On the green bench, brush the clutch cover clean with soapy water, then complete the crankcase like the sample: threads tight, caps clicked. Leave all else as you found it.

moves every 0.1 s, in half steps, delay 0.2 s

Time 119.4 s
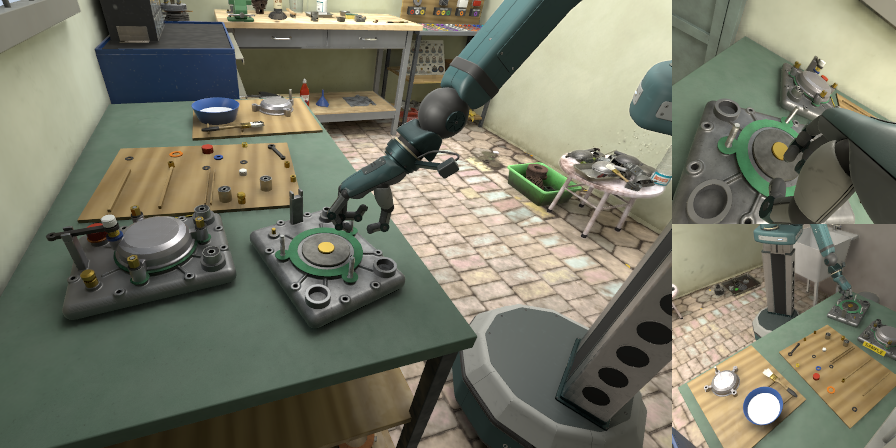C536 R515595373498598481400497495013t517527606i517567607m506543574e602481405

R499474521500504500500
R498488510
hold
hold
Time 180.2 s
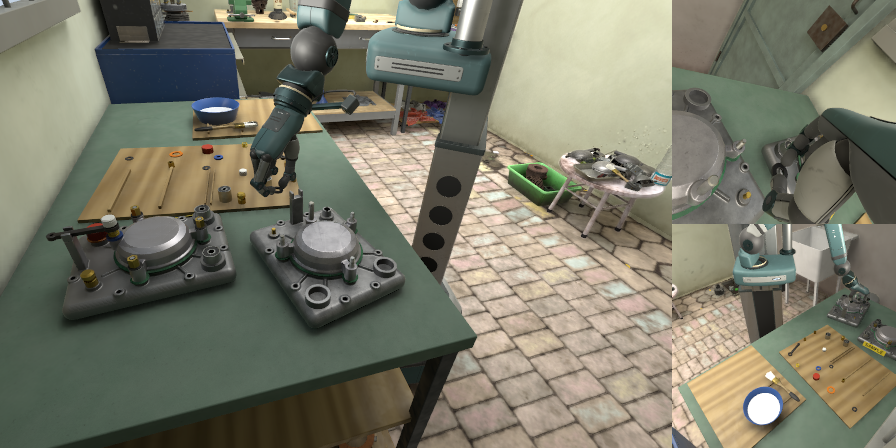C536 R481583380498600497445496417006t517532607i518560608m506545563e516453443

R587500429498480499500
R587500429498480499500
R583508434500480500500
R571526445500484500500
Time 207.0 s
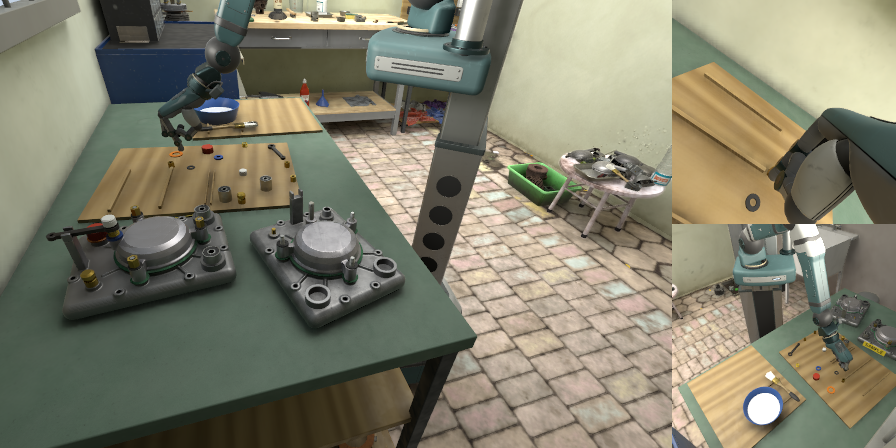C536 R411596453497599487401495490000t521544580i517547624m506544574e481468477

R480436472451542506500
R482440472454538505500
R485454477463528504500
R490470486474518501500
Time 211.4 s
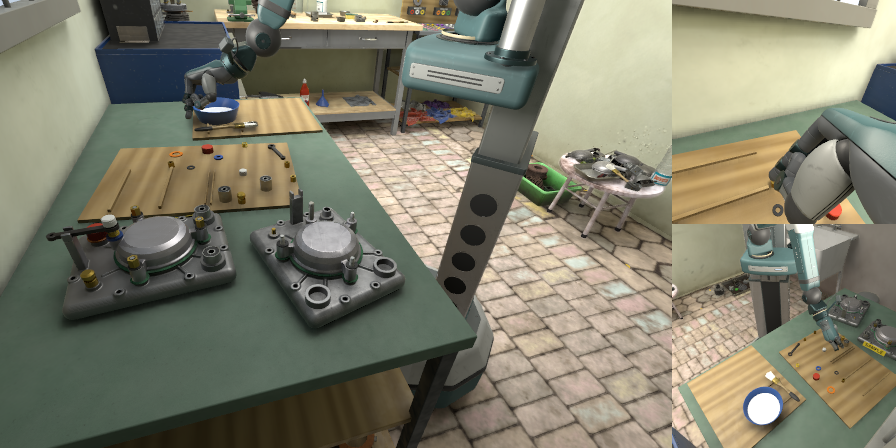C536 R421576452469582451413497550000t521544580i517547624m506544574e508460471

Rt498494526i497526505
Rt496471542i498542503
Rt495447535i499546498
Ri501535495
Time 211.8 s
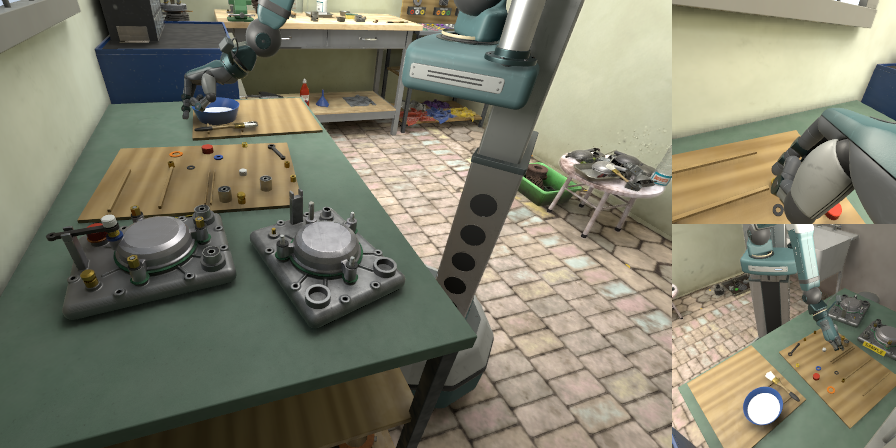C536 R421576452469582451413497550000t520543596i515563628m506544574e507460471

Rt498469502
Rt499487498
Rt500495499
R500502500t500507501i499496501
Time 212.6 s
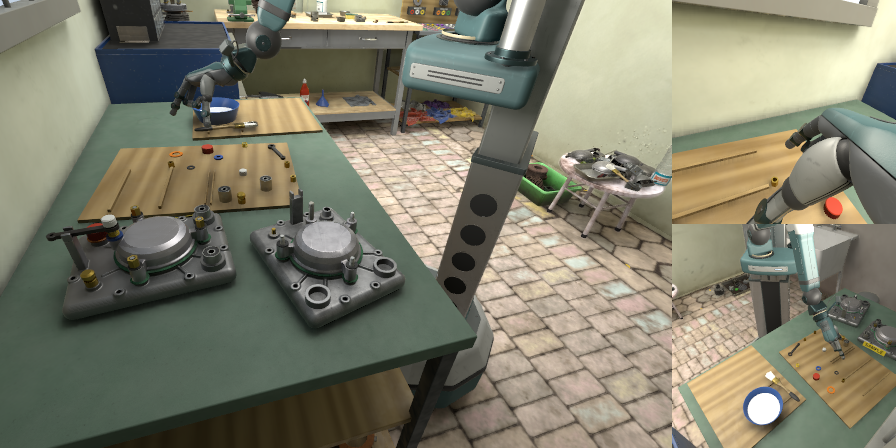C536 R421578452469582451413497550060t515496624i515597625m506544574e507461471

R493600512500502500500t500501497i501486483
R493598512t500505494i501489487
R497578509499502502500t501511486i502490493
R500550506t501511484i502491498
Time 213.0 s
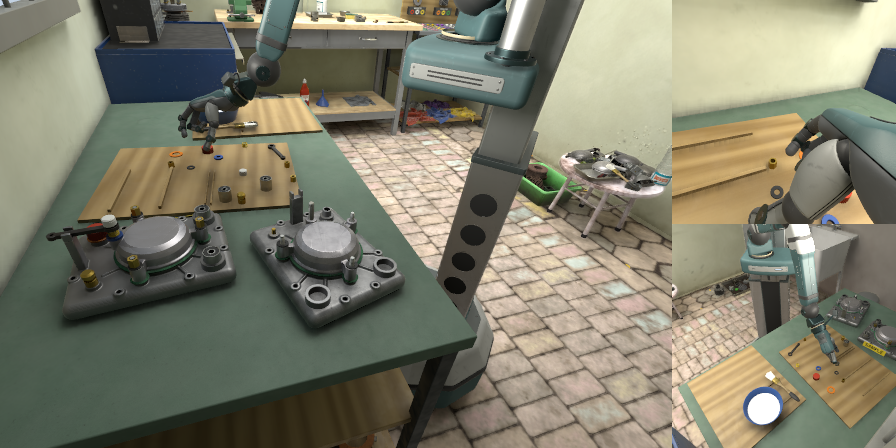C536 R420595454469582452414497551042t515504624i516579611m506544574e500473471

R501524504t501510488i501495500
R499508502t500509494i500496500
Rt501509498
Rt499500499i500497499m500500499
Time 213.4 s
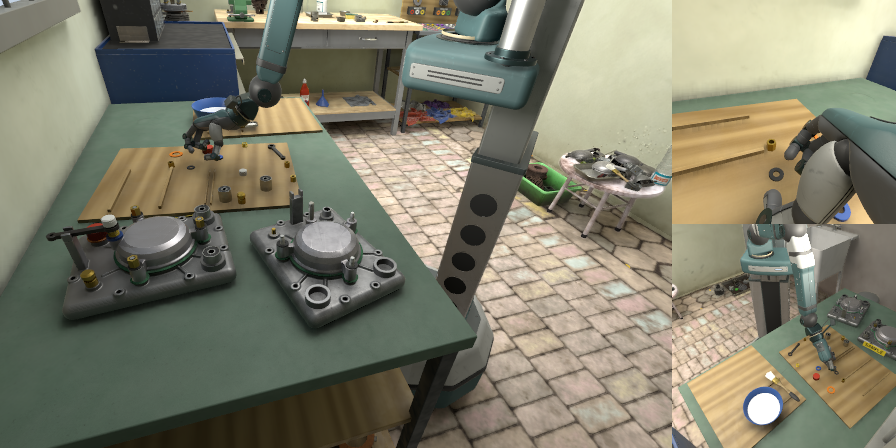C536 R420605455468581452414496551024t517518608i517570608m506544574e496483471

Rt500499500i500499500m501500500
Rt500502500
Rt501504500m500500501
Rt500500499
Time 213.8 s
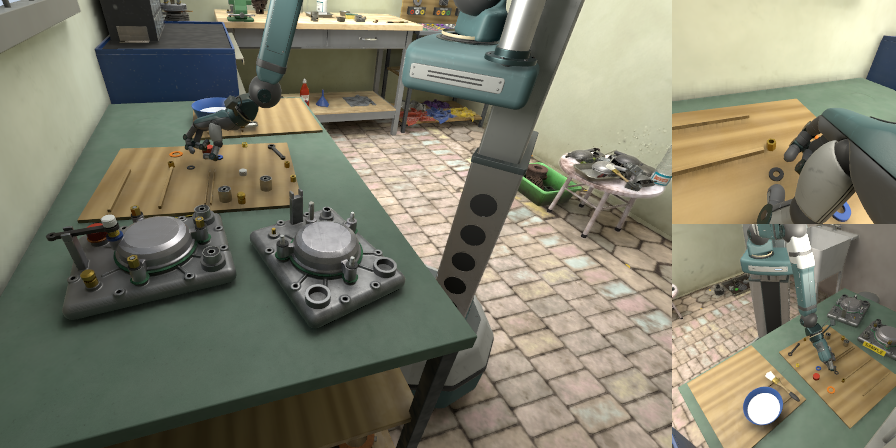C536 R420605455468581452414496551019t516521607i517567607m506544574e496484471

Rt500499500
Rt500502500
hold
hold
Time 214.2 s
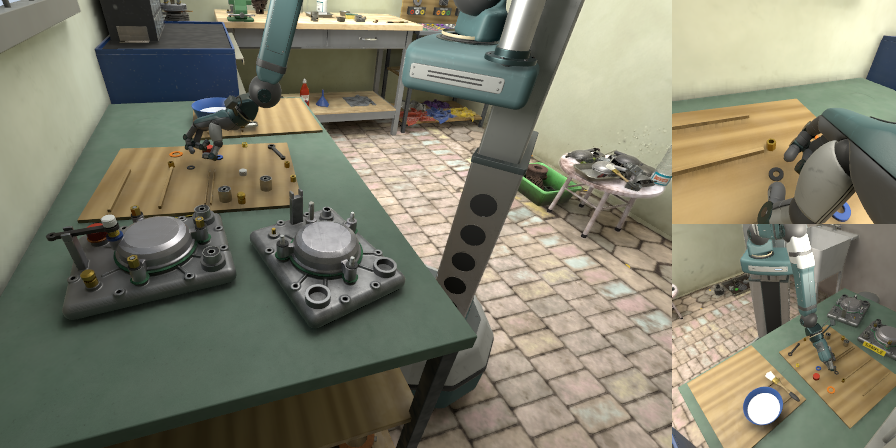C536 R420605455468581452414496551017t517523606i517568608m506543575e496484471

hold
R489508500494504504500
R477520498488508509500
R471532498484512509500
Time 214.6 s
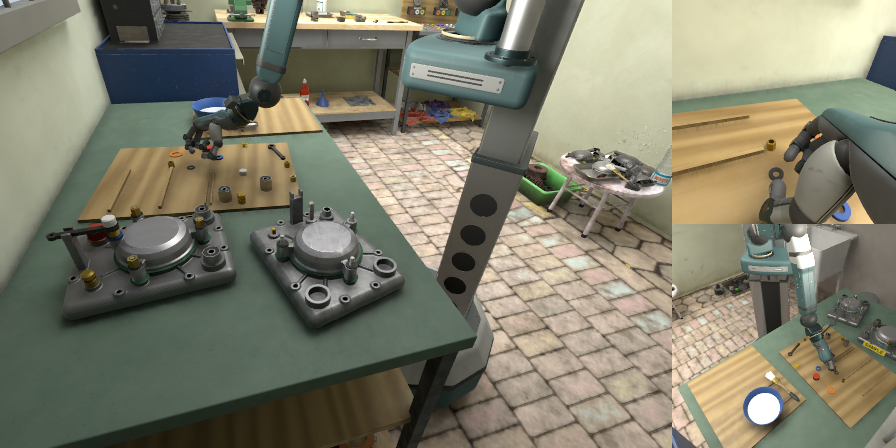C536 R419605455467581452414496551015t517526606i517568608m506543575e496484471

R473536499484512509500
R483532500
R495524502497502503500
R499512502
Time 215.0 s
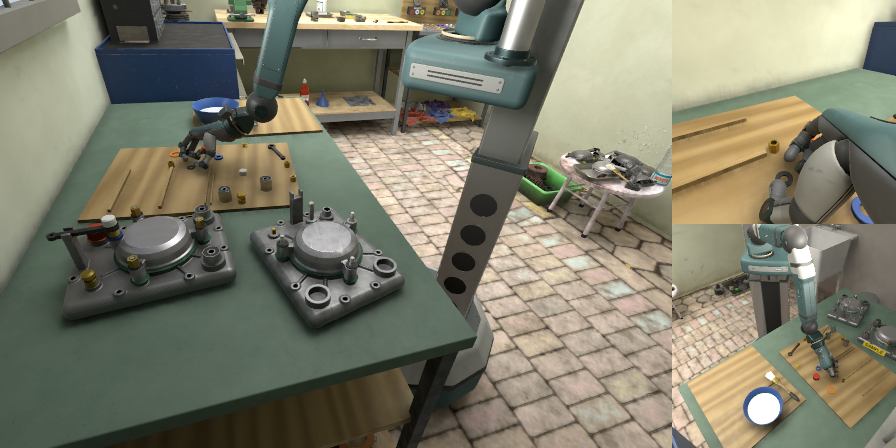C536 R414611454459574446419497558015t517526606i517568608m506543575e494493471

hold
hold
Rt500504500i500495500
Ri501495500
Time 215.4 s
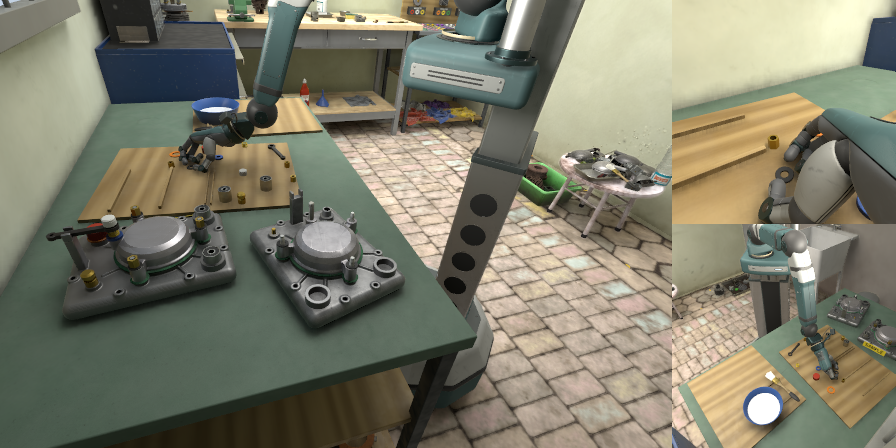C536 R413613454458573446419497558014t517526606i517568608m506543575e494497471

Ri501495500
Rt500503500i501495500
Ri500495500
Rt499498500i500495500
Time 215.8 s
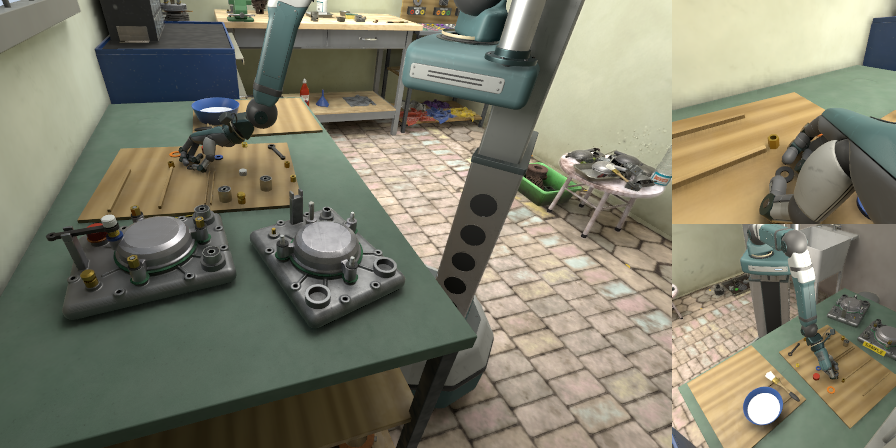C536 R413613454458573446419497558009t518529606i518563608m506543575e494497471

Rt499498500i500499500
Rt499501499i500498498m500500498
Rt500504499i501498498m500500497
Ri501497498m500500497
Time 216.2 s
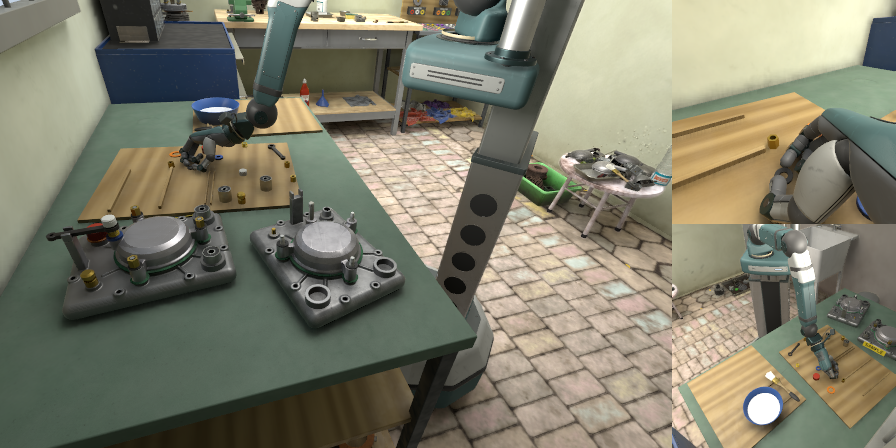C536 R413613454458573446419497558007t518529606i518559608m506543575e494497471

R500498500m500500497
R500490500t499501499m500500497
R500482500t499500499i500497499m500500497
R500474500m500500497
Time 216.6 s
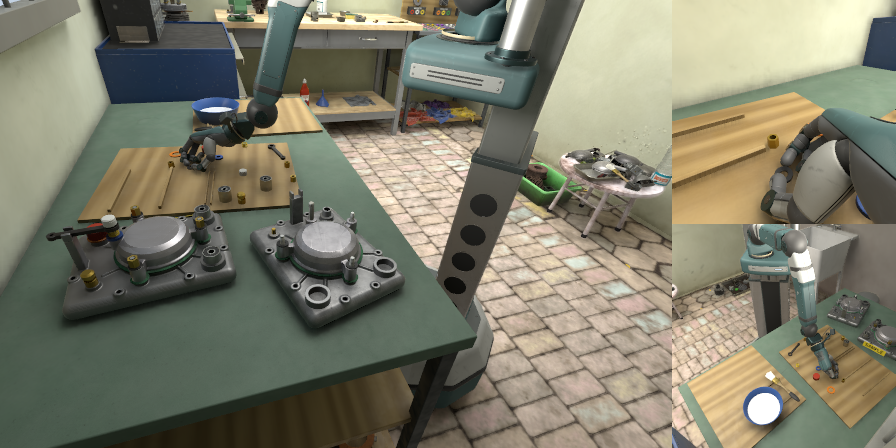C536 R413613454458573446419497558006t519531606i519560608m506544571e494497471

R500474500
R500478500
R498484499
hold
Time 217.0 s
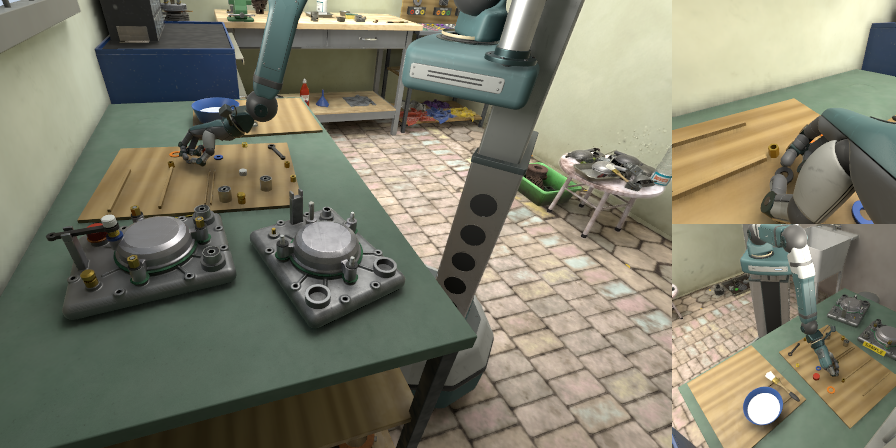C536 R413608454458573446419497558006t518530606i518560608m506544567e494493471

hold
hold
R500484500t500502499i501496498
R502464501
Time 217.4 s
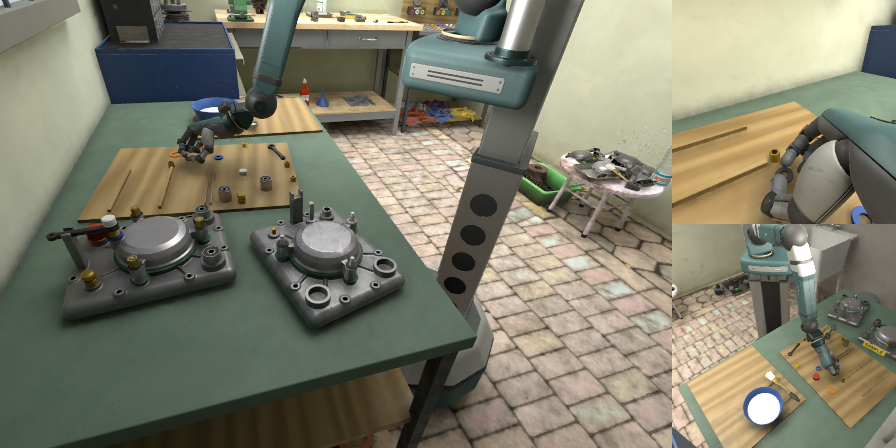C536 R413607454458573446419497558006t518530606i518560608m506544567e494491471

R500434500t500503499m500501499
R503414499
R511404487500498500500i500495498m500500498
R525412471500494500500m500500499
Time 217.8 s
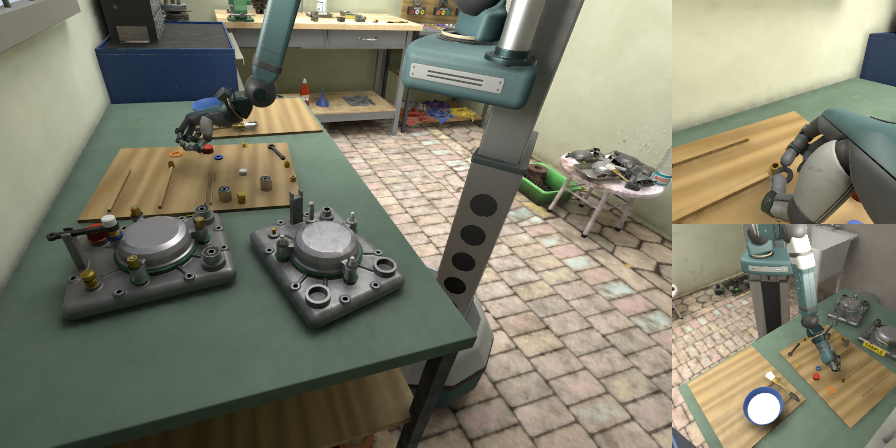C536 R413597454458573446419496558006t518531607i518560608m506544567e496484471

R546444449500490500500
R562476429500486500500t499503497m500500499
R572496418498484499500t499504497i501494497m500501498
R573500416500482500500t499505497i501493497
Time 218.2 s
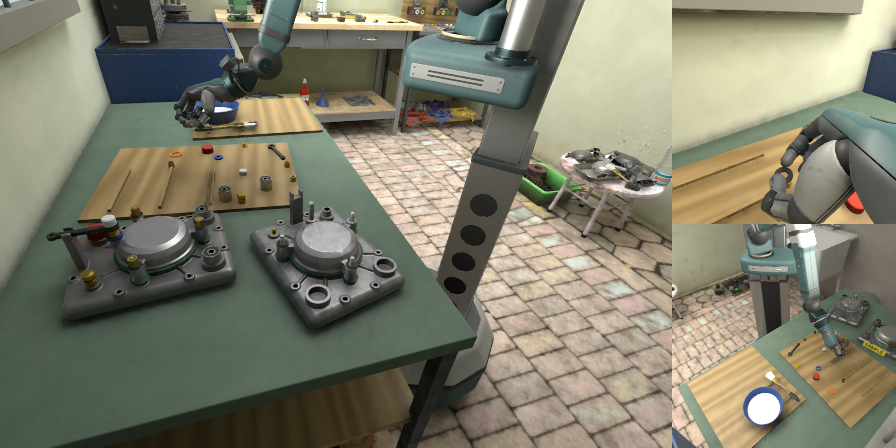C536 R420583447461573444416496554006t519531607i518560608m506544566e502469469

R575502416500482500500i502492496
R573500416500482500500t500506496i502491495m500500499
R573500416498480499500
R573500416500480500500t500505497i501492496
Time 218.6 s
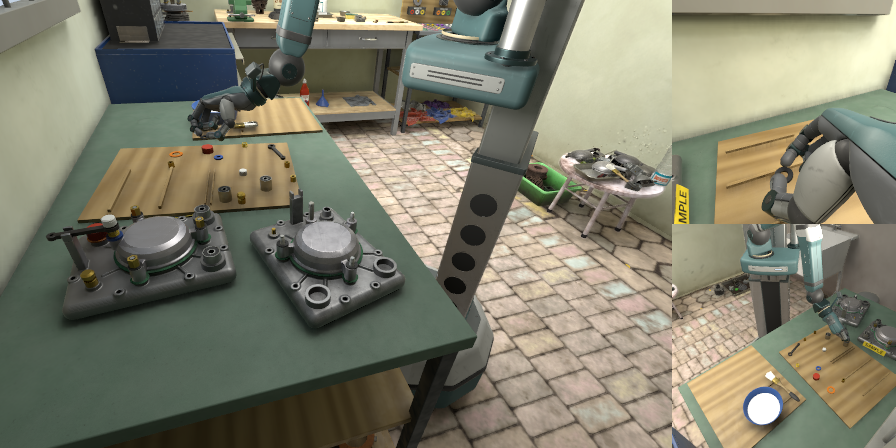C536 R435583430468573440410496544006t518531607i518560609m506545564e506465461

R575500416500480500500i501493496
R578500420501478498500t500504498i501494497
R583500424500480500500t500503498
R588500432498480499500t500502498i501495497
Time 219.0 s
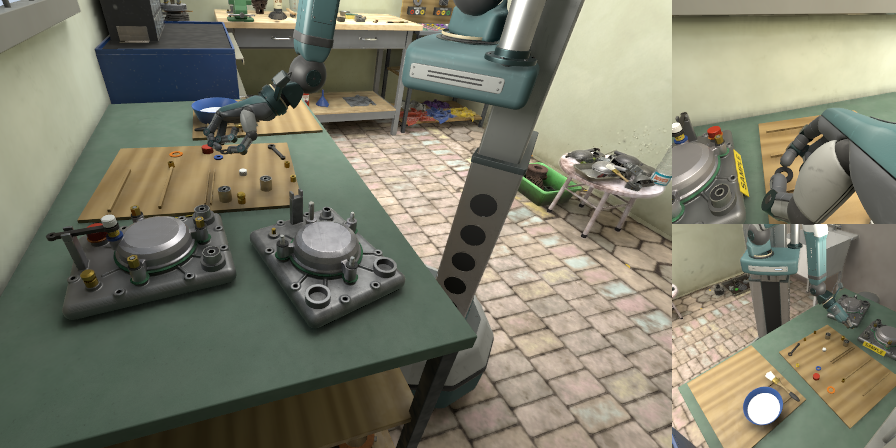C536 R450583414477573436405496530006t518532607i518560609m506545563e511463451

R595500443498480499500t499502498
R600500451500480500500m500500501
R603500456500480500500t499503498i501494497
R602500458500480500500t500504497i501493496m501500500
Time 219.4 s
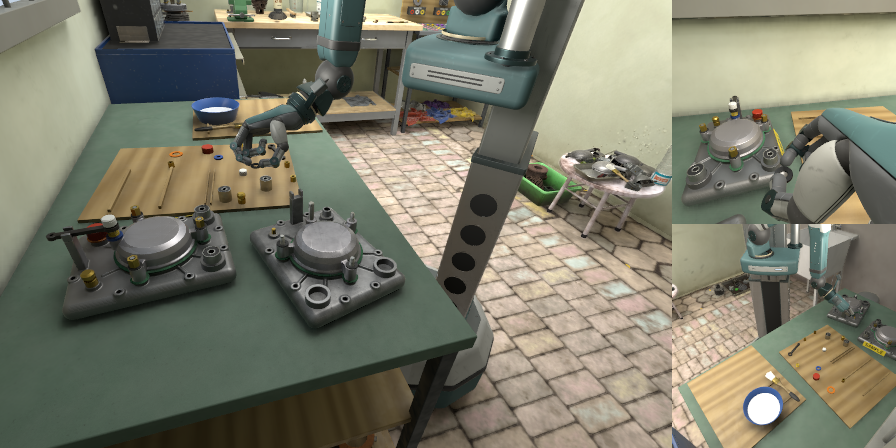C536 R469583401486573433401496517006t518532607i518560609m506545563e516461443

R602500458501478498500t500505497i501492496m500500499
R602500458501478498500
R604500459498476499500t500506496
R602504460498476499500i502491495
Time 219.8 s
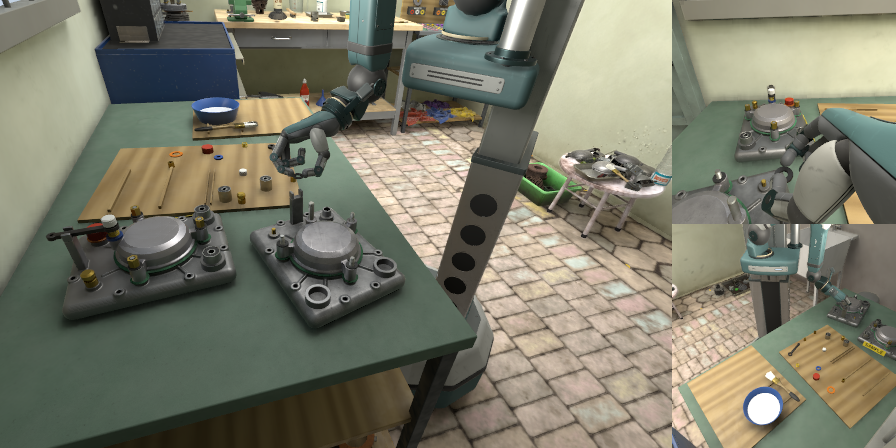C536 R490583393496573432400497502006t518532607i518560609m507545563e523460435

R587520465498480499500
R567538473500484500500i501492496
R540546484500490500500t499505497
R518540492t499502498i500495497
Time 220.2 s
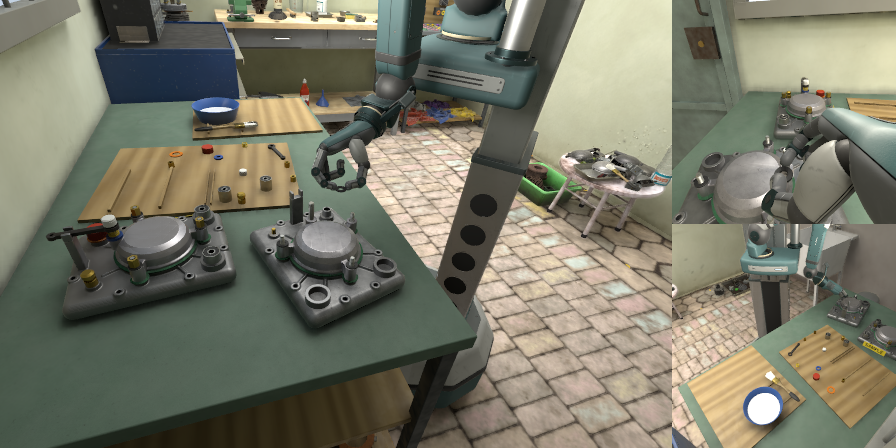C536 R509585386506573432401497487006t519532607i519560609m506545563e530461426

R506522496m500500501
hold
R500500500500500500500m500500502
hold
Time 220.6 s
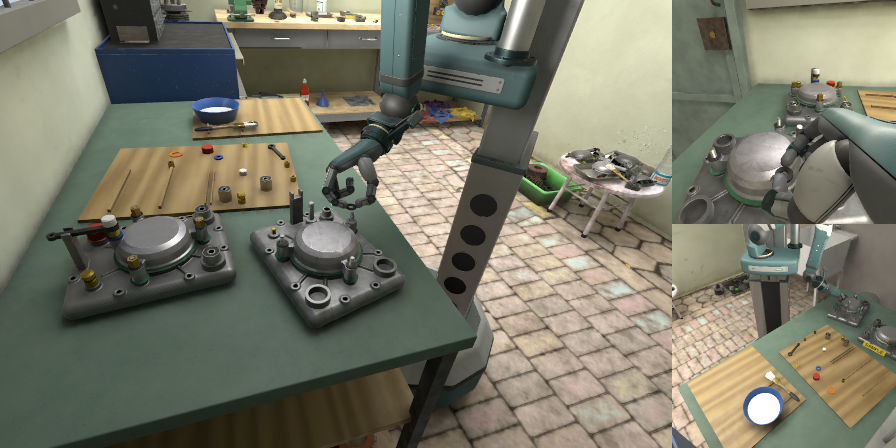C536 R512592384509573432401497484006t518532606i518561609m506545563e530469420

hold
hold
R503506503
R507512505
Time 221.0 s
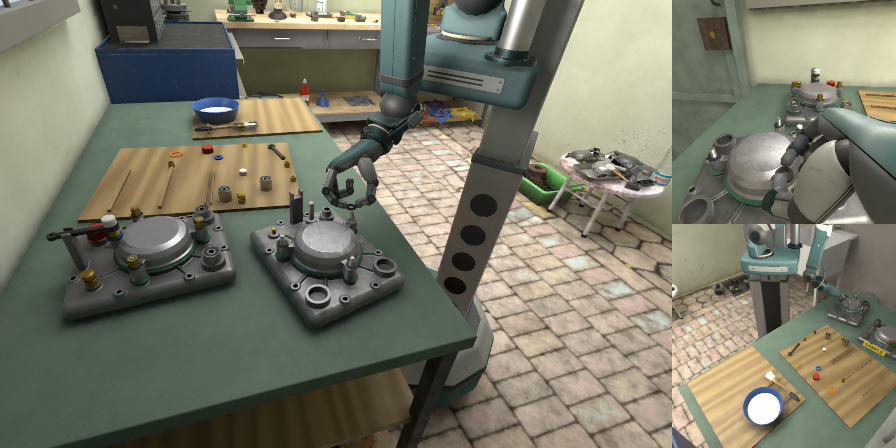C536 R512592384509573432401497484006t518532606i518561609m506545565e530469420

R505514504
R504512501
R502510501
R502508501
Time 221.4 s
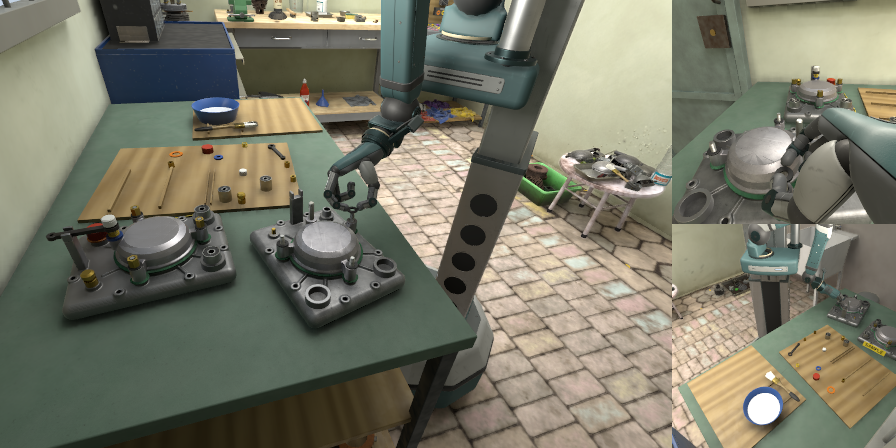C536 R513594385509573432401497484006t518532606i518561609m506545565e529471419

R500506500
R500502500
hold
hold
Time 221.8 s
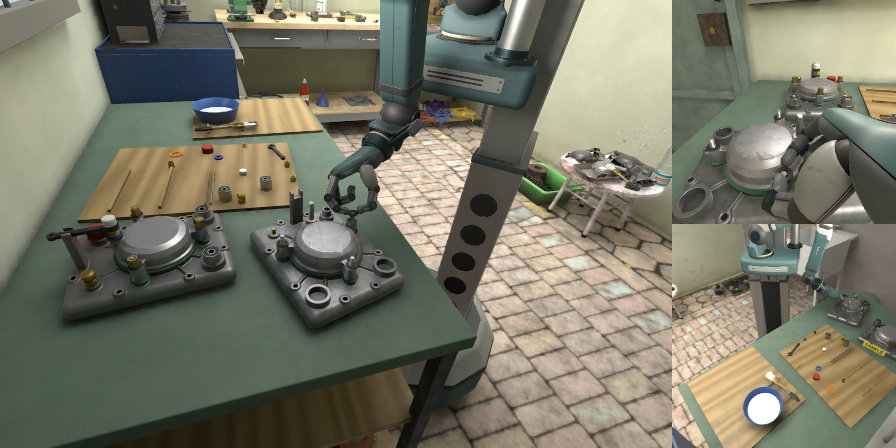C536 R513596385509573432401497483006t518532606i518561609m506545565e529473418

R501506503
R502514501
R500518500
R500516500
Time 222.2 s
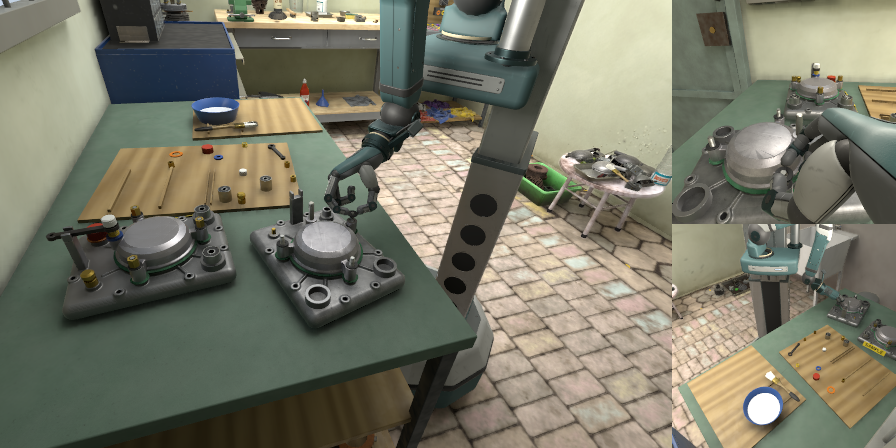C536 R513596385509573432401497483006t518532606i518561609m506545565e528474418

hold
hold
hold
Rt499501499i500497499
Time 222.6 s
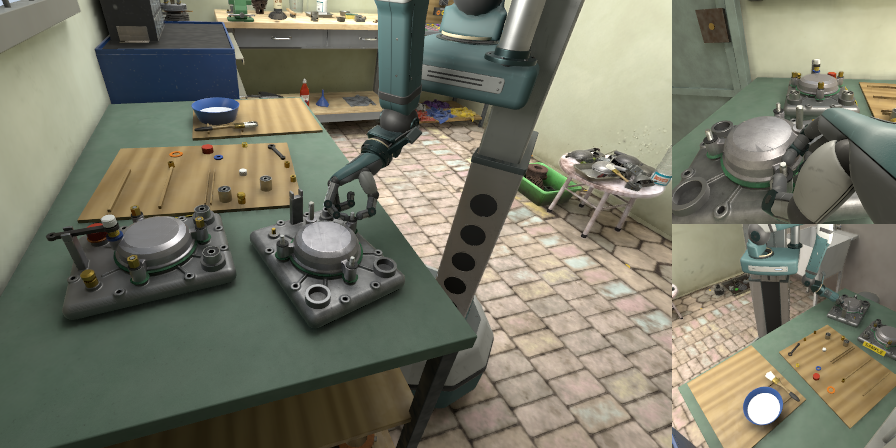C536 R513599385509573432401497483006t518532606i518561609m506545565e528477417

Rt500501500i500499500
Rt500498500i500502500
Rt500495501i499505499
Rt500492501i499509499m500499502
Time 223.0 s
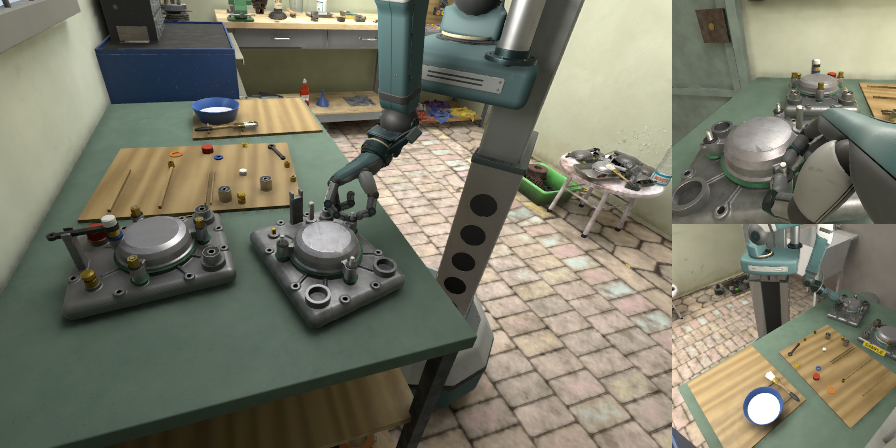C536 R513599385509573432401497483006t518532607i518561609m506545565e528477417

Rt499495500i499506499m500499505
Rm500499507
Rm500500506
R502496501m500500504
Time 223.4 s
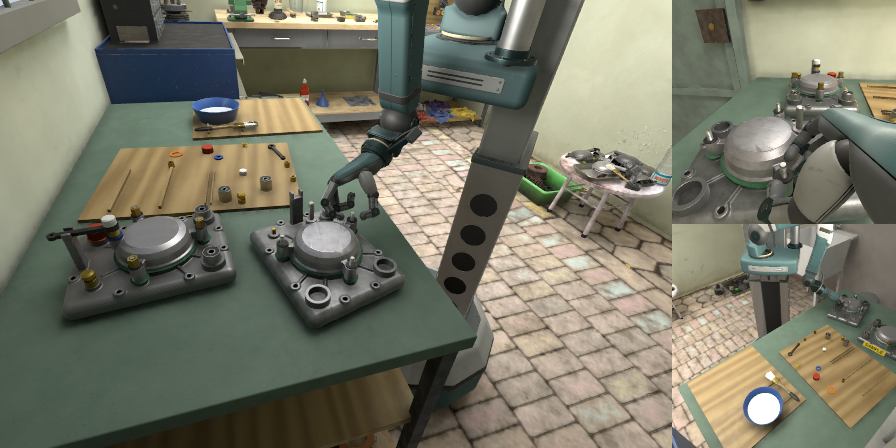C536 R513599385509573432401497483016t518525607i517568608m506544568e528477417

R502488501
R500478500m500500502
R500466500m500500501
R500462500
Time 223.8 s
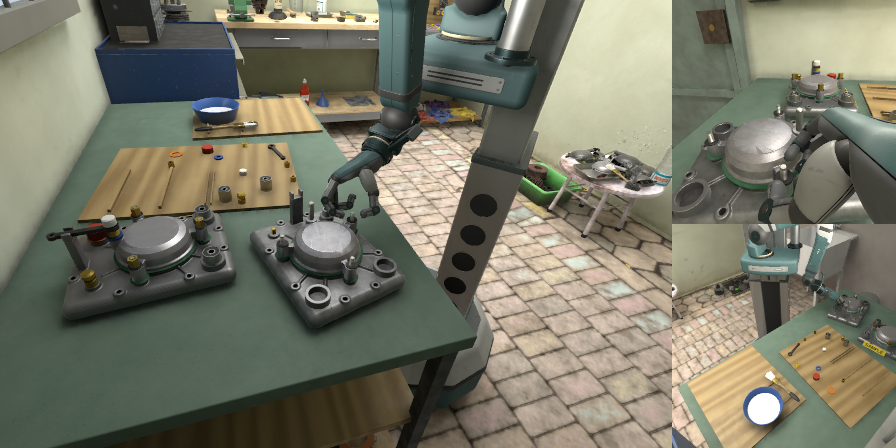C536 R513597385509573432401497483016t517525607i517569608m506544573e528476418

R500470500
R500482500
hold
hold
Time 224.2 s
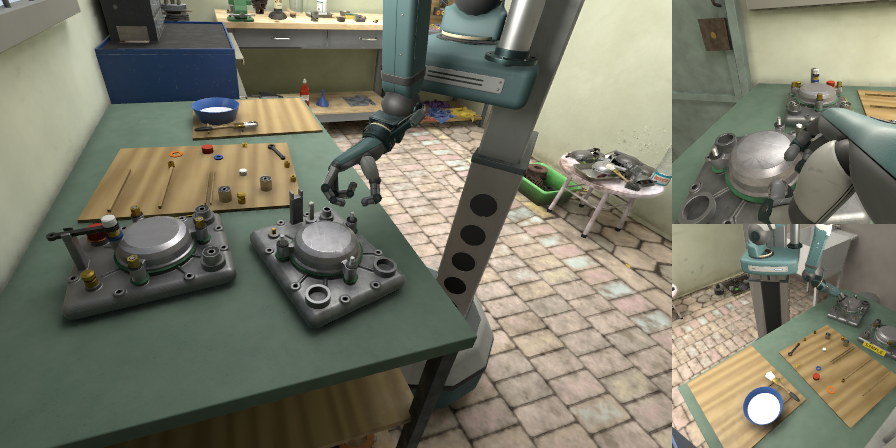C536 R513591385509573432401497483016t517525607i517569608m506544574e530469420

R500500500500500500500
hold
R500490500t499494500i499506500
R497474501
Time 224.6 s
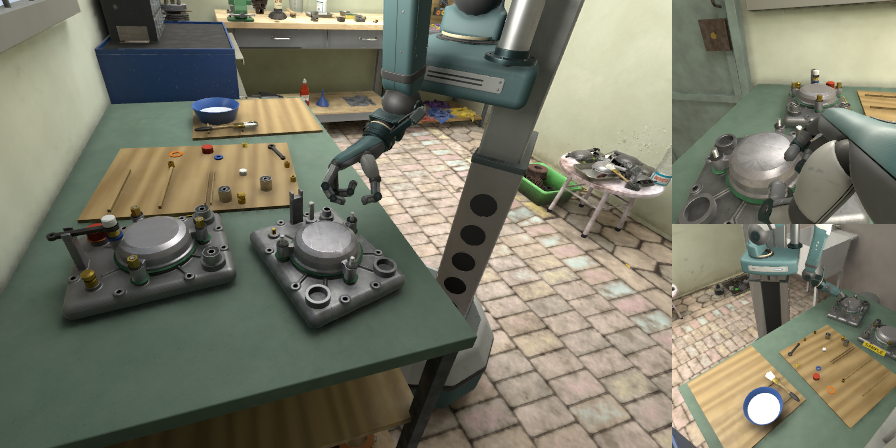C536 R513591385509573432401497483016t517525607i517569608m506544574e530468421

R476464506504502501500
R441466515511506506500
R412474521514508507500
R397488527518510509500
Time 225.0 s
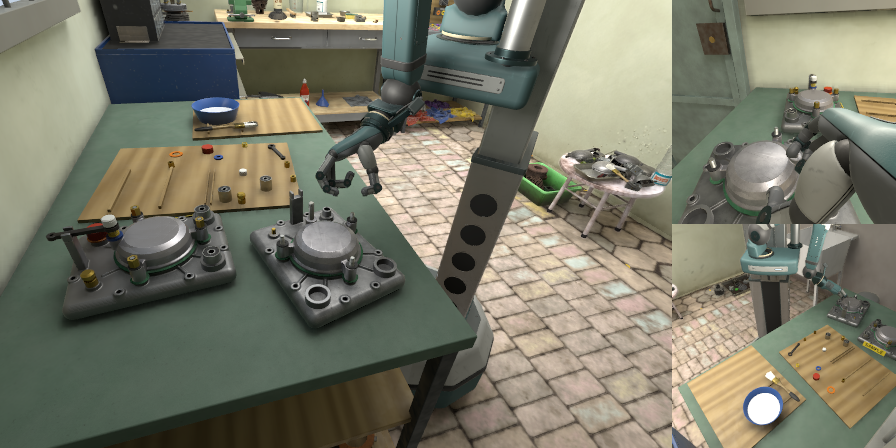C536 R510585386507574433401496485025t516519607i516574608m506544574e531463423

R392496529519508507500
R389498530519508507500
R388498534519506507500
R388500538519506507500
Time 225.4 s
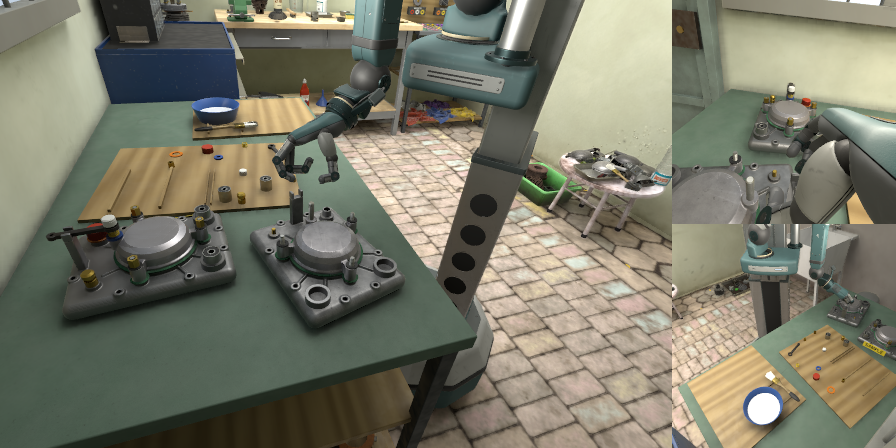C536 R489583391500582443401492490025t516519607i516575608m506544574e526457433

R392500546519506507500
R399500557519506505500
R402498565518506504500
R405498570516508502500
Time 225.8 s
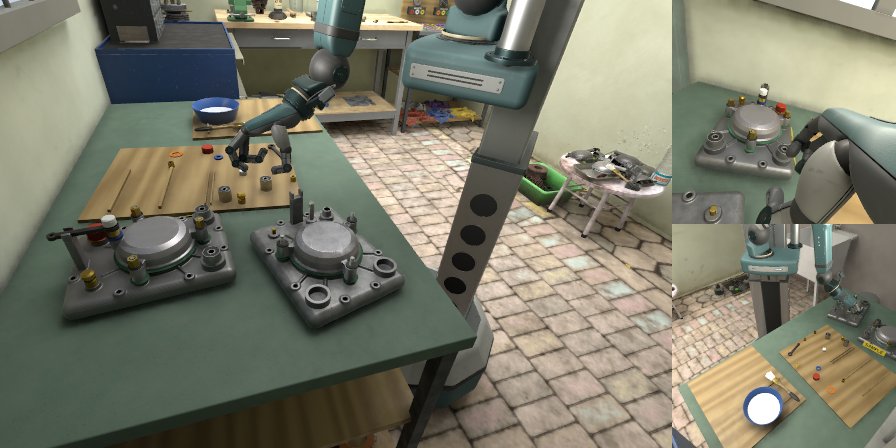C536 R467584399494589454401489493025t516519607i516575608m506544574e520457441

R407500571516506502500
R407500571516504502500
R406498572516504502500
R409498576517504500500
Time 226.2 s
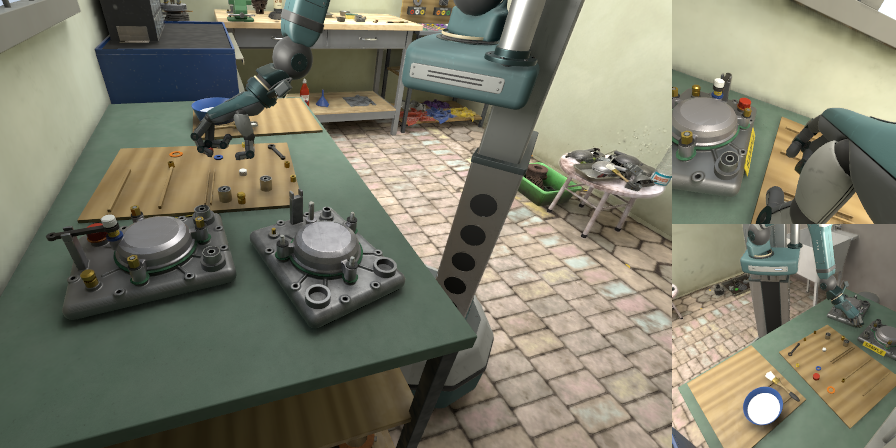C536 R447584413491594466401489496025t516519607i516575608m506544574e514458450

R414500580517504500500
R420500586515504499500
R427500591515504499500
R434498595515504499500
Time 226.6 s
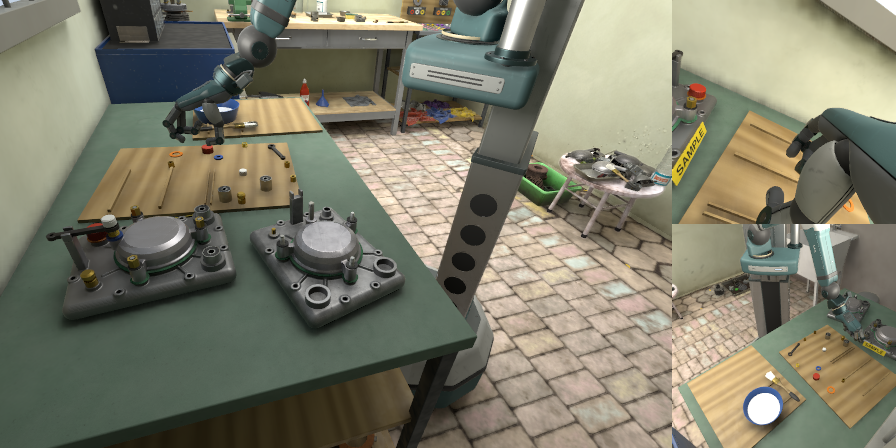C536 R429584429491597477401490497025t516519607i516575608m506544574e509462458

R437498598513504498500
R437498598513504498500
R437500598513504498500
R439500599514502497500
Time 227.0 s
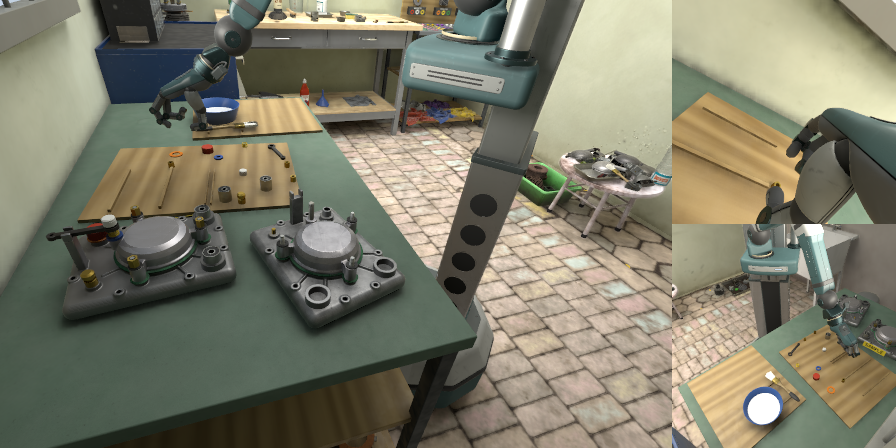C536 R415584448492599487400492499025t516519607i516575608m506544574e504466466

R440508595512502496500
R444522590512502496500
R457550572
R474576544504500499500
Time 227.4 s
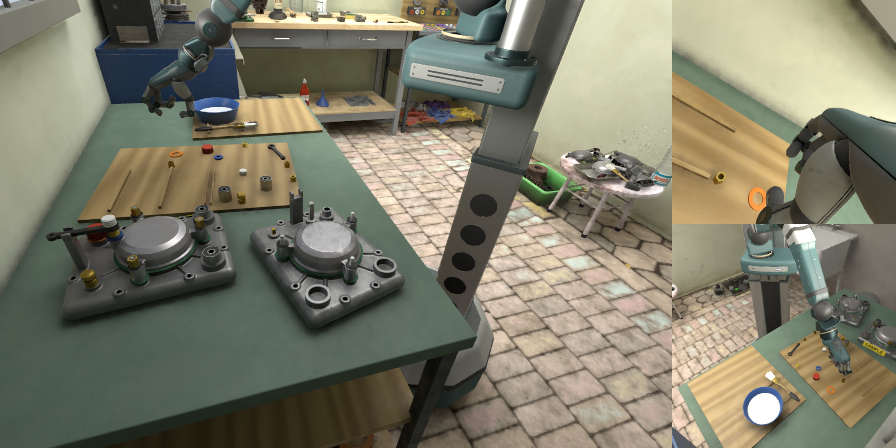C536 R403585468495600496400495500025t516519607i516575608m506544574e500473475

R488582521
R497566508502500501500
R501540503
R502516501
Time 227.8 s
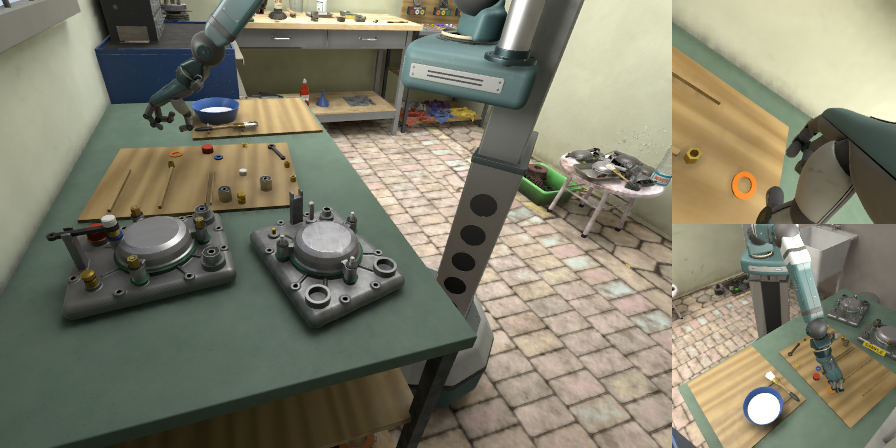C536 R398599476496600500400496500025t516519607i516575608m506544574e495487479

hold
hold
R500514494
R502530488500498500500
